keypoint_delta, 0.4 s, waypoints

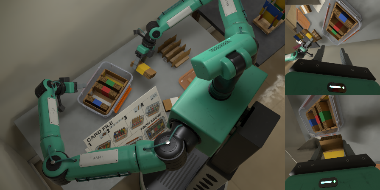R 27 1571 878, -35 80 -48, 51 60 62, 61. L -251 1482 716, 53 71 45, -84 48 24, 50. Base. Camera 1749, 3 91 41, 100 -3 0

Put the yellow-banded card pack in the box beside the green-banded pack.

R490476515495473489473478467 L537501514499487521497513488 B500500500
